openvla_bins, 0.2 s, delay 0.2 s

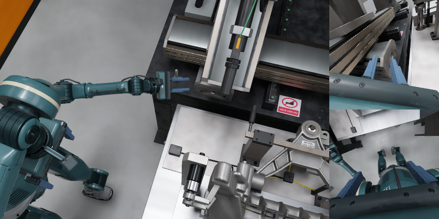R -245 117 739, 4 41 91, -29 88 -38, 110. L 89 -104 1319, 97 -6 23, 2 99 17, 32. Camera 2095, -4 -41 -91

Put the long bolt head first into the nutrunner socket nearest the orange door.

128 128 128 128 128 128 255 110 119 142 106 116 118 73
